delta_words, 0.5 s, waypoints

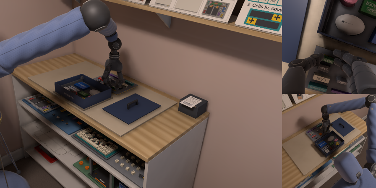R -119 727 1461, -2 100 -2, -90 -1 43, 28, tips 0 -26 177, 15 22 178, -15 26 179. Base. Camera 782, 3 47 88, 100 -7 0

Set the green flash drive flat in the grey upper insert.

R down 3 tipright 1 close 15t500504499i500499500m500496499 B500500500
